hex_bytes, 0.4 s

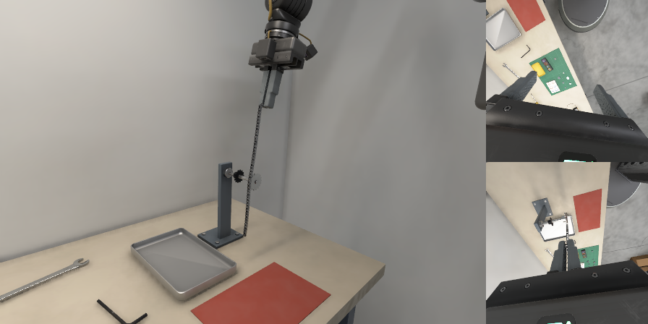R 50 13 597, -17 97 -17, 69 0 -73, 5. L -98 -84 139, 0 100 0, 9 0 -100, 110. Camera 362, 1 23 97, 100 -3 0

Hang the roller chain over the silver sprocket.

8507FA7FC800800800FFF800800800800800800000
